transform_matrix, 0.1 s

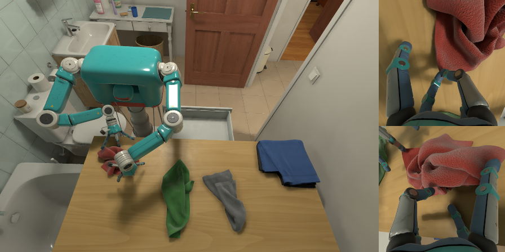R 354 -28 877, 66 26 -70, -58 -41 -70, 40, tips 0 -27 123, 92 0 112, 0 26 123, -92 0 112. L 528 86 890, -11 -9 -99, -74 -66 14, 0, tips 0 5 122, 75 0 122, 0 -3 123, -80 0 120. Base. Camera 883 376 1881, -57 2 -82, -3 100 4
right matrix: 0.470 -0.583 0.663 0.354 -0.874 -0.414 0.255 -0.028 0.126 -0.699 -0.704 0.877; gripper: 0.040; thumb: 0.000 -0.027 0.123; index: 0.092 0.000 0.112; middle: 0.000 0.026 0.123; ring: -0.092 0.000 0.112
left matrix: 0.666 -0.739 -0.105 0.528 -0.746 -0.659 -0.093 0.086 -0.001 0.140 -0.990 0.890; gripper: 0.000; thumb: 0.000 0.005 0.122; index: 0.075 0.000 0.122; middle: 0.000 -0.003 0.123; ring: -0.080 0.000 0.120
base: 0.000 0.000 0.000

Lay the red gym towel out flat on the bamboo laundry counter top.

right matrix: 0.470 -0.583 0.662 0.354 -0.874 -0.414 0.255 -0.028 0.126 -0.699 -0.704 0.877; thumb: 0.000 -0.027 0.124; index: 0.096 0.000 0.108; ring: -0.096 0.000 0.108
left matrix: 0.730 -0.676 -0.105 0.528 -0.684 -0.721 -0.111 0.089 0.000 0.153 -0.988 0.906; thumb: 0.000 -0.015 0.107; middle: 0.000 0.027 0.096; ring: -0.085 0.000 0.117
